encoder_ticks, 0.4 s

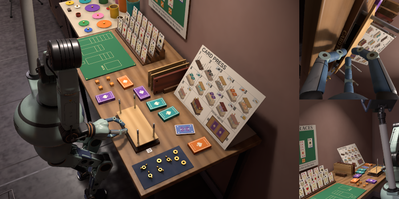R joints 92 42 140 -92 -74 1, 164 -304 52, 90 1 -43, 43 -4 90, 17, tips 0 -16 146, 15 7 147, -16 6 147. Torso joints 227. Base. Camera -105 -1112 1079, 32 63 -71, 89 -45 0
3095,2523,3638,999,1206,2061,17,0,-16,146,15,7,147,-16,6,147,227,0,0,2048

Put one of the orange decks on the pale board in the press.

3122,2461,3650,957,1203,2113,14,0,-16,147,13,8,146,-13,8,147,228,0,0,2048
